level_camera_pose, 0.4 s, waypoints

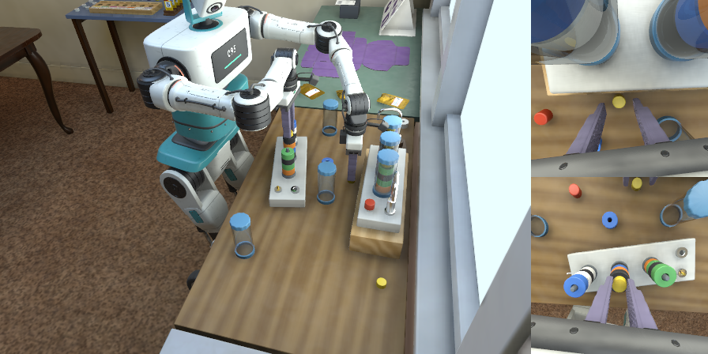R 21 788 1126, 0 100 0, -36 1 -93, 25. L 223 902 1035, 0 100 0, -19 0 -98, 50. Base. Camera 946, -5 66 75, 100 7 0
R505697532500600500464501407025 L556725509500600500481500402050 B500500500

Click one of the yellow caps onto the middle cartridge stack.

R505701532500600500464500407000 L556726509500600500481500402050
